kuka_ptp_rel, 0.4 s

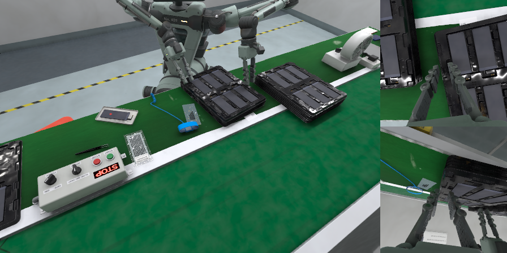R joints 129 12 -116 133 -135 41 101, 414 154 76, 47 60 -64, -79 62 0, 23. L joints 46 117 -34 140 93 -83 85, 332 437 77, 21 27 -94, 79 -62 0, 24. Torso joints 214. Camera 1167 370 631, -63 -16 -76, -28 96 2

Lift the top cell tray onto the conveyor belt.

R: PTP_REL {A1 -3.23, A2 -1.17, A3 -1.35, A4 0.21, A5 -5.13, A6 2.36, A7 2.28}
L: PTP_REL {A1 -0.93, A2 -0.17, A3 -3.56, A4 0.95, A5 -3.53, A6 2.90, A7 1.36}
